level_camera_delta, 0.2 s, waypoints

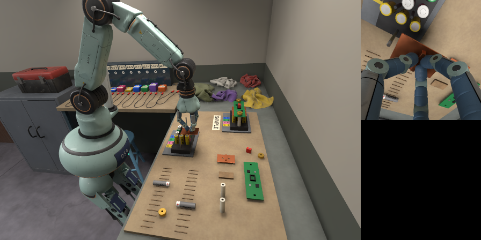R 2 458 724, 2 100 -1, 98 -2 -21, 3, tips 0 -13 147, 5 5 146, -7 5 145. Base. Camera 1455, -5 50 87, 100 9 0

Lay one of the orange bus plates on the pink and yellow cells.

R472501539501500501497t500508496i493492494m507495496
